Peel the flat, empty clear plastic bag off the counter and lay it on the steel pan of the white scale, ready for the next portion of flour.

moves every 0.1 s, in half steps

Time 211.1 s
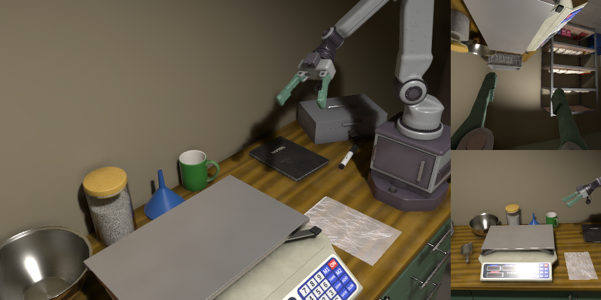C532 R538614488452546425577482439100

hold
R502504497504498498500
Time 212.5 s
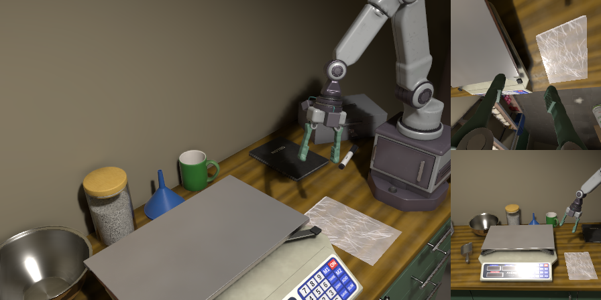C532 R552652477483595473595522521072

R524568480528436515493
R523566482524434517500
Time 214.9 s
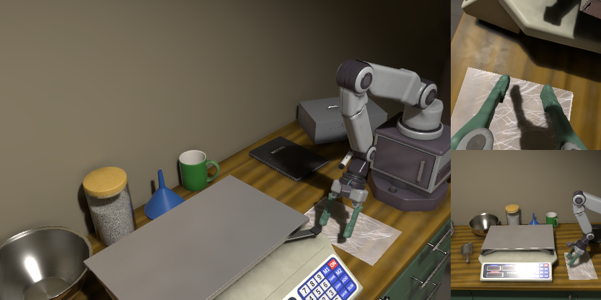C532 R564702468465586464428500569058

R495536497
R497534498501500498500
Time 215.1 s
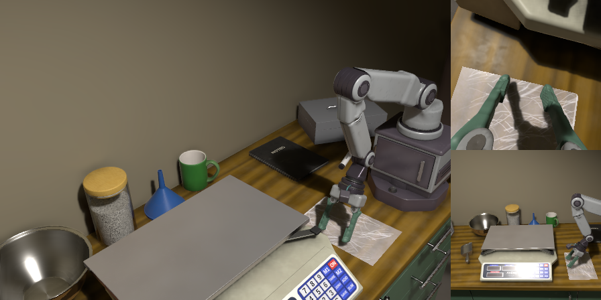C532 R563706468465587464428500569058

R498526499
R498518499
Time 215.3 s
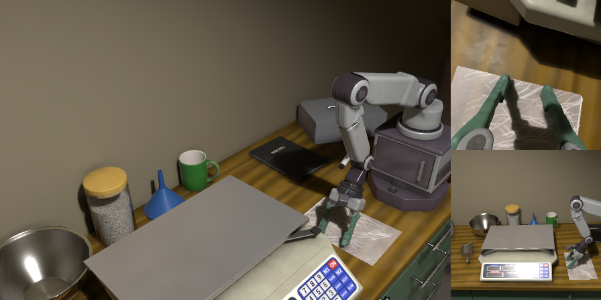C532 R563709468466587464428500569058

R500516500
hold
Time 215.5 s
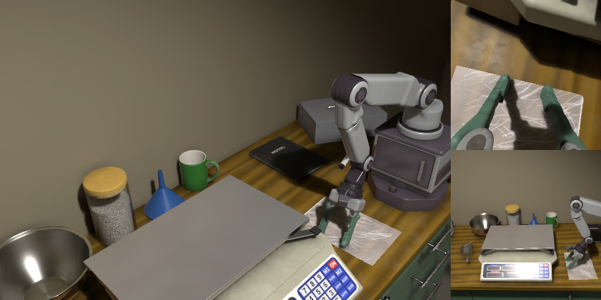C532 R563709468465586464428500569058

hold
hold
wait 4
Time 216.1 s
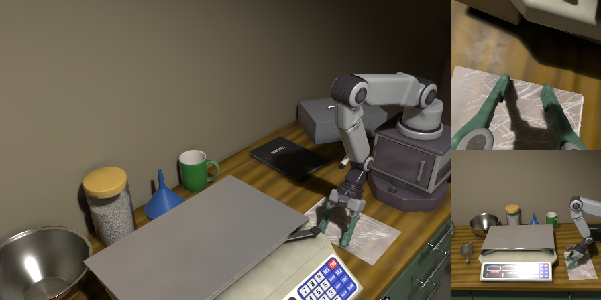C532 R563709468465586464428500569058

R500510500501500498460
R500508497501500498490
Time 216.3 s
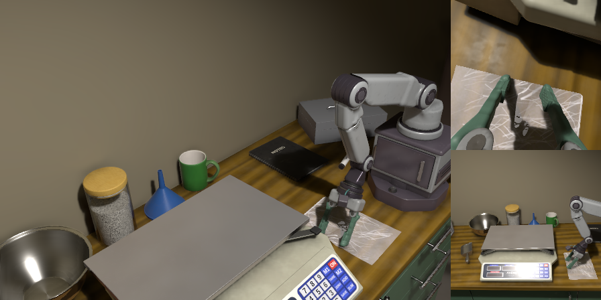C532 R563709468465587464428500569049

R500508497500500500490
R498508496500500500490
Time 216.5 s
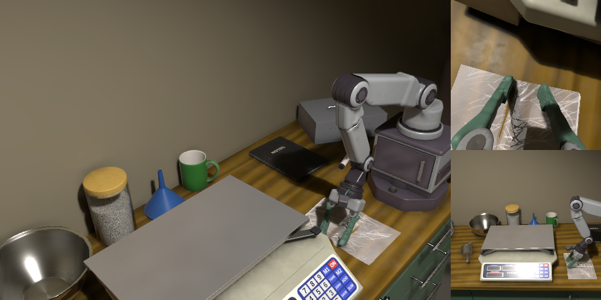C532 R563709468465587464428500569043

R498508496500500500490
R498508496500500500490
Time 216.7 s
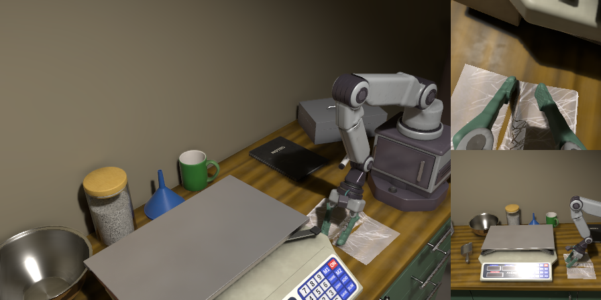C532 R563709467465587464428500569033

R497508498500500500490
R497508498500500500490
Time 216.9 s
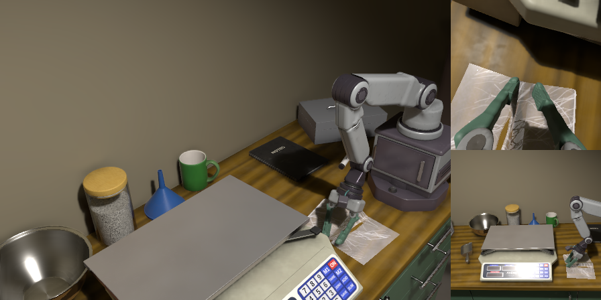C532 R563709467466587464428500569023

R497508498500500500490
R497508498502500501490
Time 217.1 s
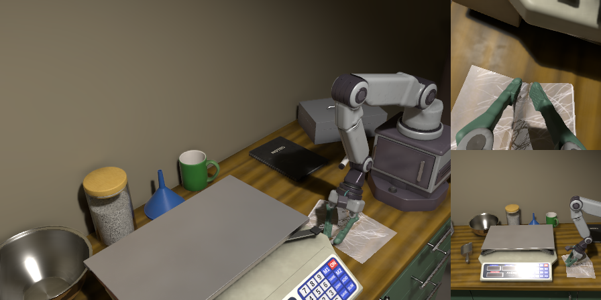C532 R563709467466586463428501569013

R496506499502500501492
R497502498502500501495
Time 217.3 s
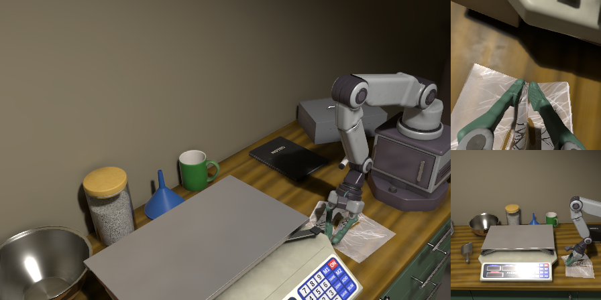C532 R562709466466586463428500569004

R500494500
R500480500
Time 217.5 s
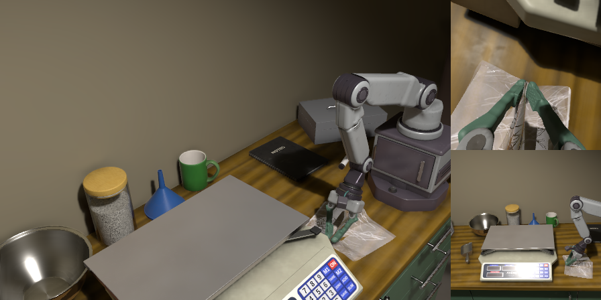C532 R562708466465587464428500569001

R497462500
R496448499503502500500
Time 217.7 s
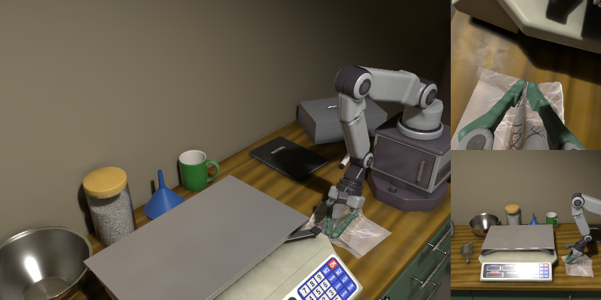C532 R562705466465587464428500569002

R496434499506504502500
R491420499509504504500
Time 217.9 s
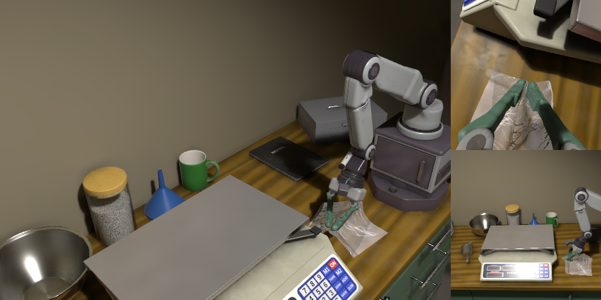C532 R561696466464587467429497570001

R488408499509506504500
R486402500510508503500
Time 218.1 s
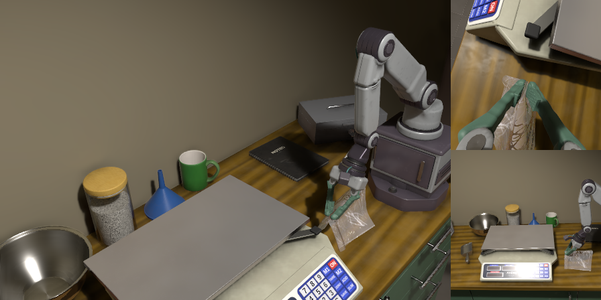C532 R560685466462588471431493572001

R483400500507506500500
R480400500504504498500
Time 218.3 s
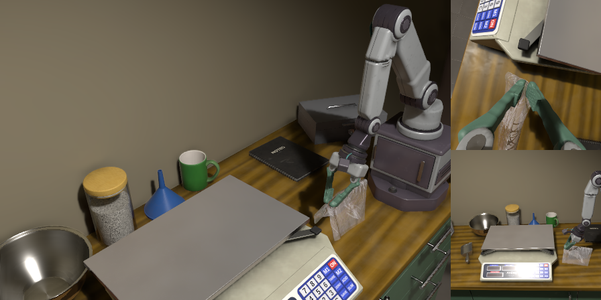C532 R558674466462589474432492573002

R480412500
R483426503500500497500
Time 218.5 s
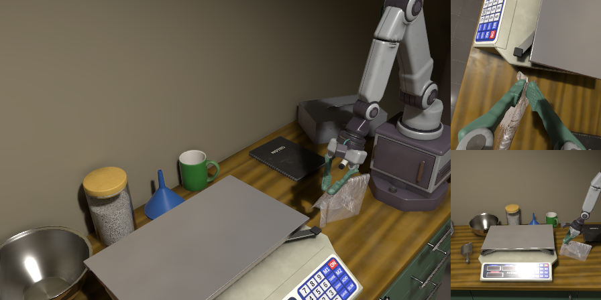C532 R556665466462589475432492573002

R482434504500498497500
R477424508500494497500
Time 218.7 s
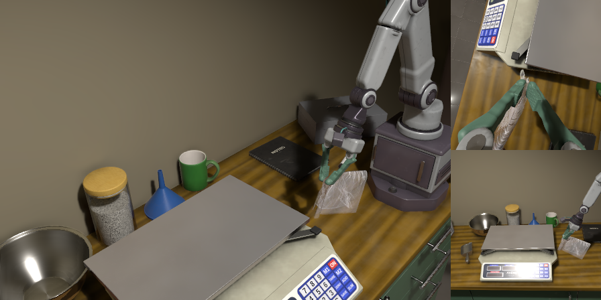C532 R555660467463589474432493573002

R472414512498492496500
R470418515495494497500
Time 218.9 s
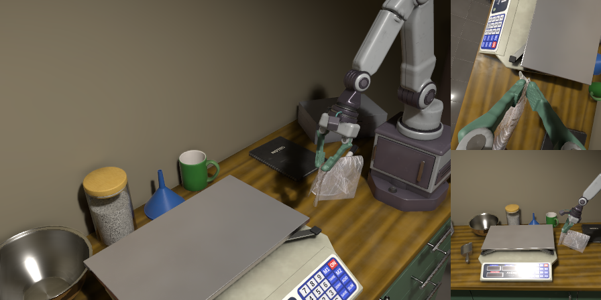C532 R551648469466590472429495571002

R472430515492498497500
R479452512491500499500
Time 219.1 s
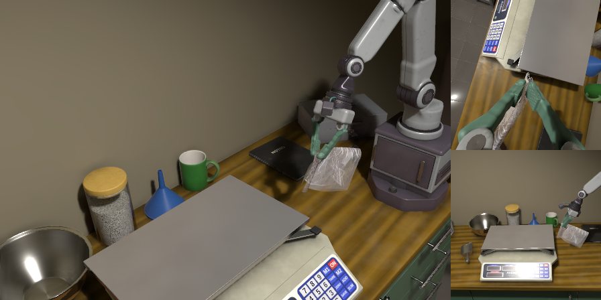C532 R548641470467589469429498570002

R485472507493500500500
R493488503
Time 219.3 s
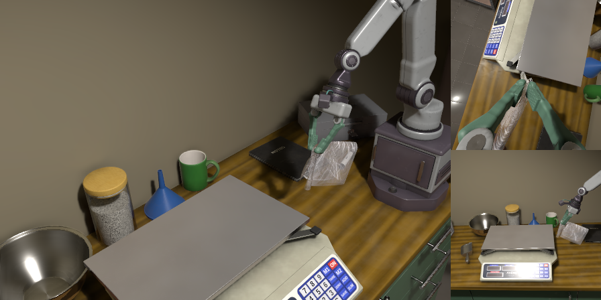C532 R547638471467588467429500570002

R497496500
hold
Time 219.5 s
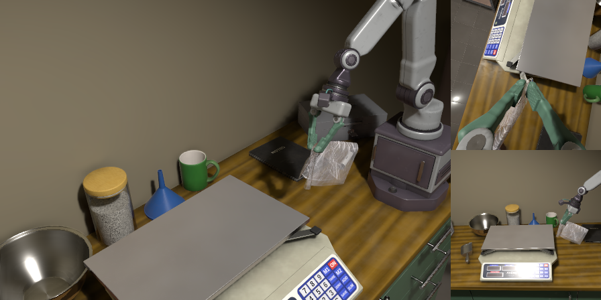C532 R547638471467588467429500570002

hold
hold
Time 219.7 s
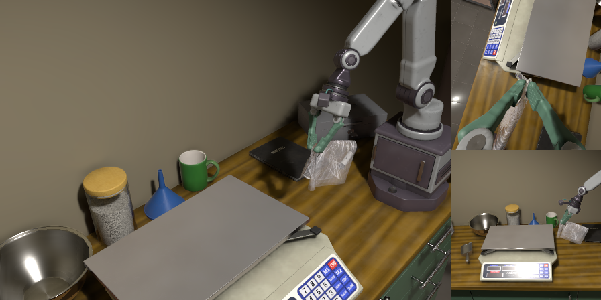C532 R547638471467588467429500570002

hold
R500502500
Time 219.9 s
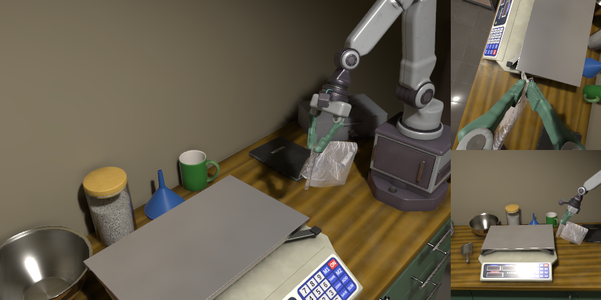C532 R547638471467588467429500570002

hold
hold
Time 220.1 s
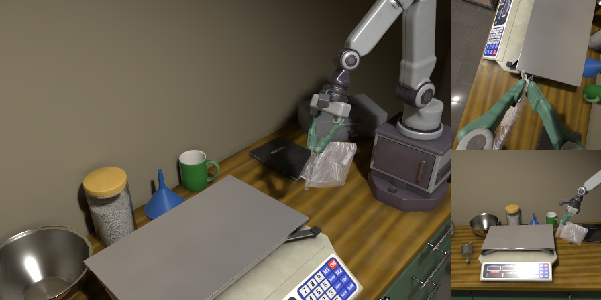C532 R547639471467588467429500570002

hold
hold
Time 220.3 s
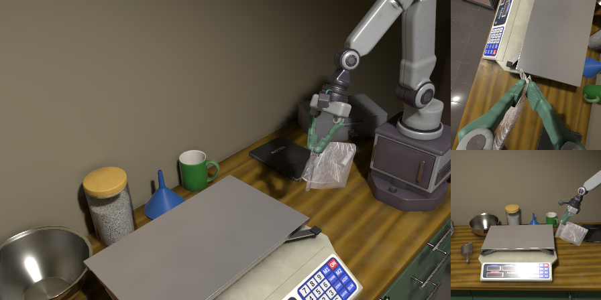C532 R547639471467588467429500570002

hold
hold
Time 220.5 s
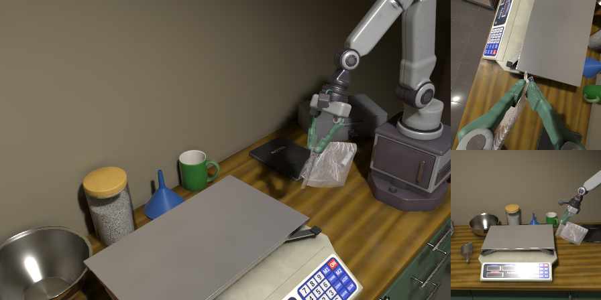C532 R547639471467588467429500570002

hold
hold
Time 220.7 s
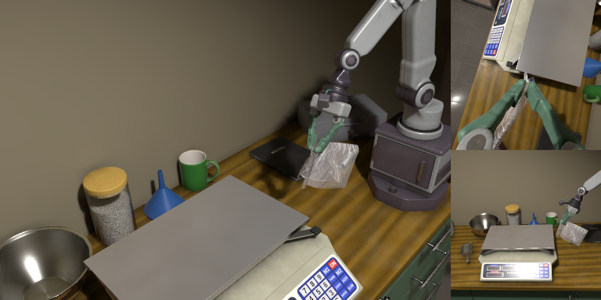C532 R547639471467588467429500570002

R492494501498500499500
R479488502497500500500
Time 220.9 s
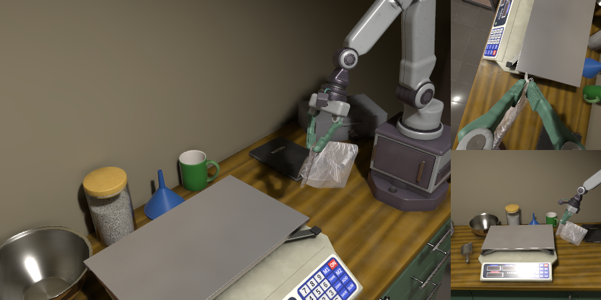C532 R546638471467588466429500570002

R458478504498500503500
R438472505497500505500
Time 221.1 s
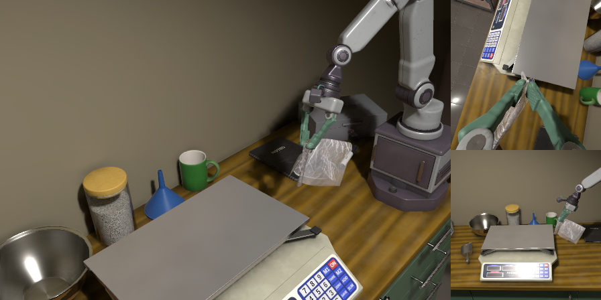C532 R540635471466587465429500570002

R418468505494502505500
R403470502493502507500
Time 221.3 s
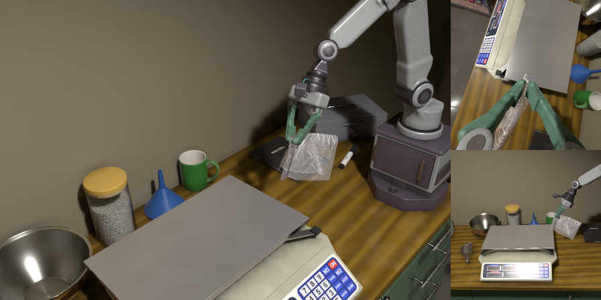C532 R531631472464586463429501571002

R394484493493502510500
R394502483493502510500
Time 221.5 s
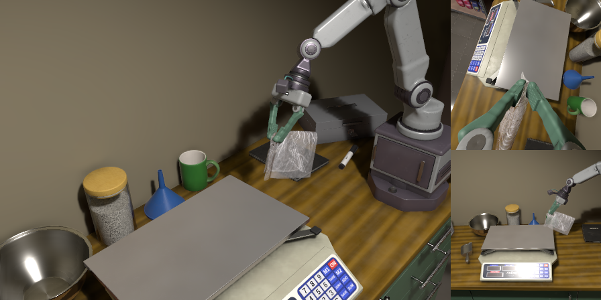C532 R519630471461584462430500571002

R402524472493502507500
R412544464495500507500
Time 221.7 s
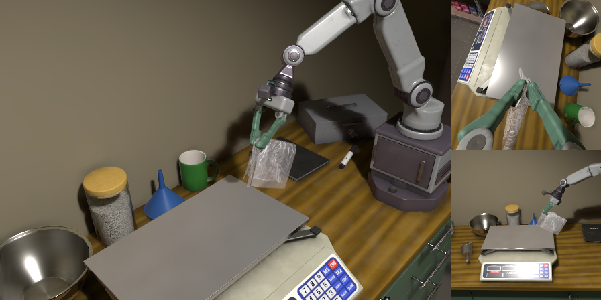C532 R509634467460582460430501571001

R423558460
R434564458498502503500
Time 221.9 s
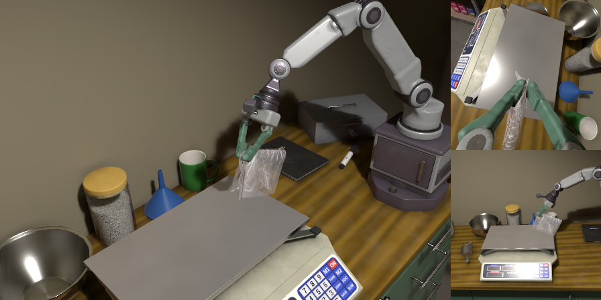C532 R501640463459582459430500571001

R441568458
R448568460
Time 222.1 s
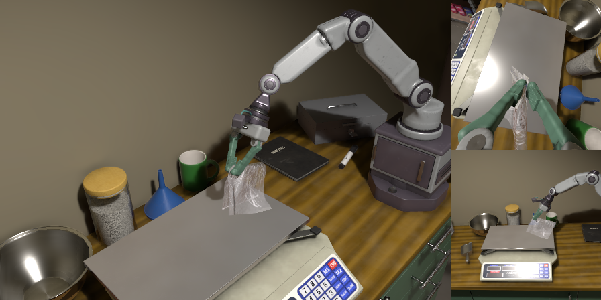C532 R495647459458581459430500572001

R455568460
R459566461
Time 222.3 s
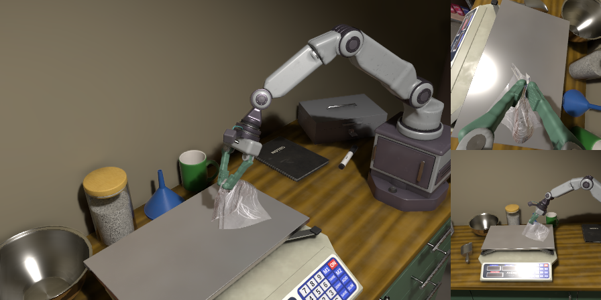C532 R490655455458581459430500572001

R461564462
R466558466498500499500
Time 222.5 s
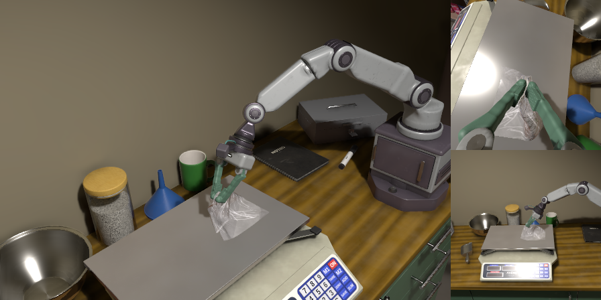C532 R486661451459581459430500572001

R471552469
R474546471499500502500
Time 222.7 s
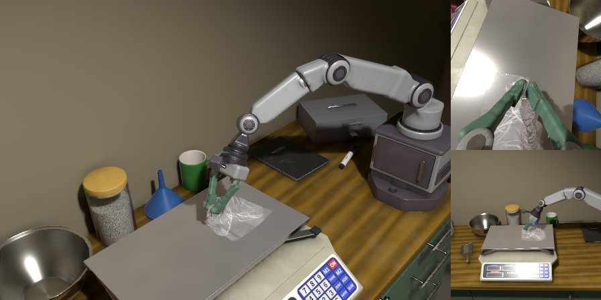C532 R483666448459581459430501572002

R476540475
R479532478
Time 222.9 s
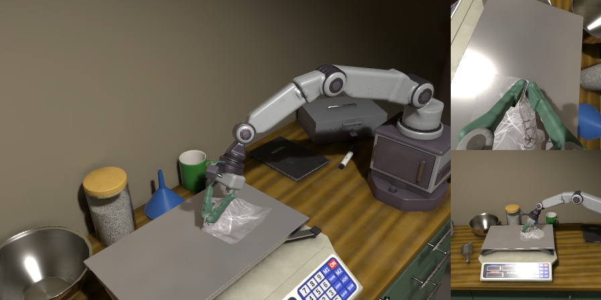C532 R480670445459581459430501571002

R483528483499500502500
R484524484498500503500
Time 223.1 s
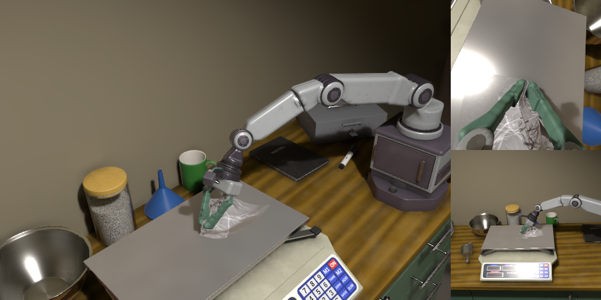C532 R479673444458581458430501571002

R487518488
R491514491499500502534
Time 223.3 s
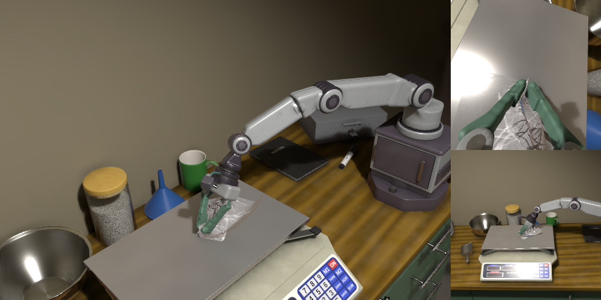C532 R477675442458580458430501571002

R495508497
hold
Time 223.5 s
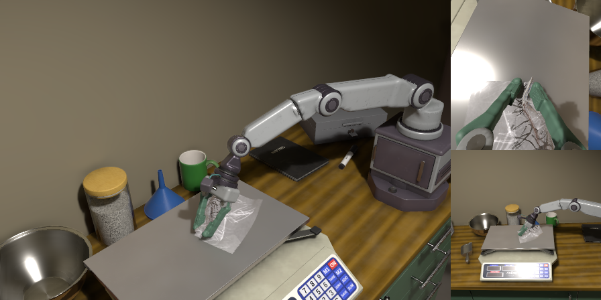C532 R477676442457580458430501571026

hold
hold
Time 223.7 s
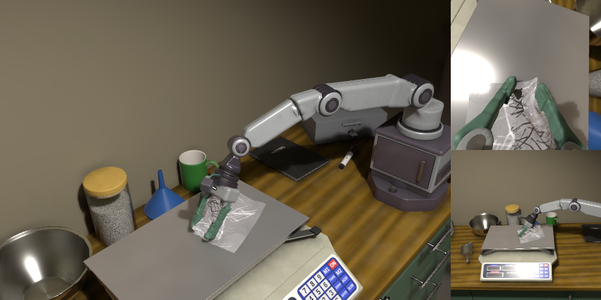C532 R477676442457580458430501571036

hold
hold
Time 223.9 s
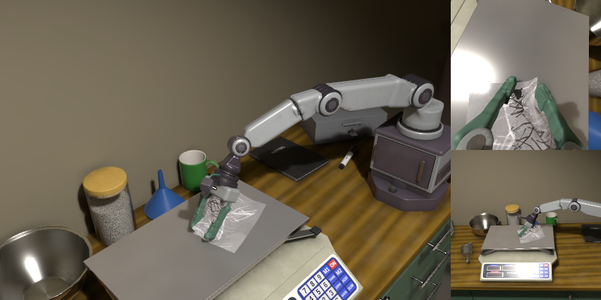C532 R477676442457580458430501571036

hold
hold
